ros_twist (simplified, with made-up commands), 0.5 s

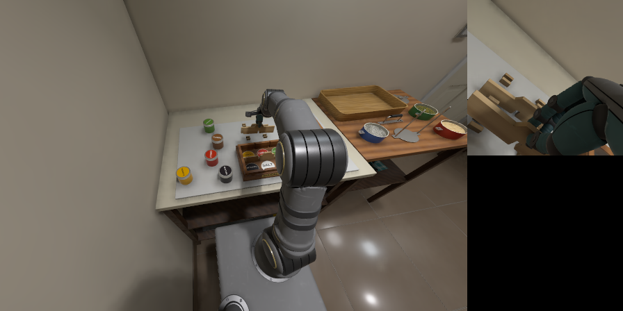R 545 -70 121, 0 0 -100, 98 -20 0, 2, tips 13 31 105, 21 44 106, 5 46 105. Base. Camera 14 145 587, 62 -11 -78, -18 -98 0

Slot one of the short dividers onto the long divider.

twist: {linear: {x: -0.102, y: 0.025, z: 0.028}, angular: {x: -0.01, y: -0.02, z: -1.05}}
gripper: {position: 0.000}
thumb: {thumb_x: 0.000, thumb_y: 0.000, thumb_z: 0.000}
index: {index_x: 0.000, index_y: 0.000, index_z: 0.000}
middle: {middle_x: 0.000, middle_y: 0.000, middle_z: 0.000}
cmd_vel: {linear: {x: 0.000, y: 0.000}, angular: {z: 0.000}}
